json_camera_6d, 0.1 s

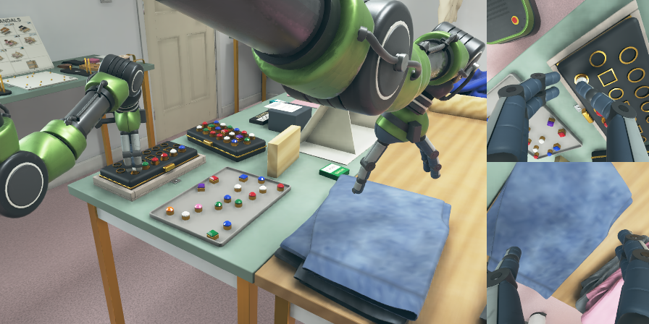R 283 28 750, 12 82 55, 97 -22 12, 126, tips 0 -75 146, 12 74 147, -12 74 147. L -271 4 998, 3 94 34, -26 -32 91, 21, tips 0 19 146, 12 -19 146, -12 -19 147. Camera 503, -1 -91 -42
{"right": {"position": [0.283, 0.028, 0.750], "rotation": [-0.221, -0.521, 0.825, 0.967, -0.224, 0.118], "gripper": 0.126, "thumb": [0.000, -0.075, 0.146], "index": [0.012, 0.074, 0.147], "middle": [-0.012, 0.074, 0.147]}, "left": {"position": [-0.271, 0.004, 0.998], "rotation": [-0.967, 0.111, -0.231, -0.255, -0.318, 0.913], "gripper": 0.021, "thumb": [0.000, 0.019, 0.146], "index": [0.012, -0.019, 0.146], "middle": [-0.012, -0.019, 0.147]}}

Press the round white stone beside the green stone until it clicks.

{"right": {"position": [0.283, 0.028, 0.752], "rotation": [-0.222, -0.520, 0.825, 0.967, -0.225, 0.118], "gripper": 0.126, "thumb": [0.000, -0.075, 0.146], "index": [0.012, 0.074, 0.147], "middle": [-0.012, 0.074, 0.147]}, "left": {"position": [-0.236, 0.001, 0.988], "rotation": [-0.967, 0.111, -0.231, -0.255, -0.313, 0.915], "gripper": 0.027, "thumb": [0.000, 0.025, 0.149], "index": [0.012, -0.019, 0.146], "middle": [-0.012, -0.019, 0.146]}}
